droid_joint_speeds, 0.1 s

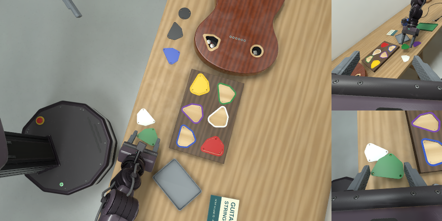R joints 59 73 -91 117 -25 -10 -111, 463 -171 65, 43 50 -76, 76 -65 0, 70. L joints 43 86 -45 112 -28 47 -139, 478 198 329, 22 -93 -29, -91 -9 -40, 110. Torso joints 749. Camera 504 -238 993, 6 14 -99, 93 -37 0

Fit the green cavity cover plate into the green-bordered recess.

[0.24, -0.51, 0.20, -0.32, -0.38, -0.48, 0.83, 0.40, 0.01, -0.01, 0.00, -0.01, -0.01, 0.00, 0.00, 0.00, -0.002]
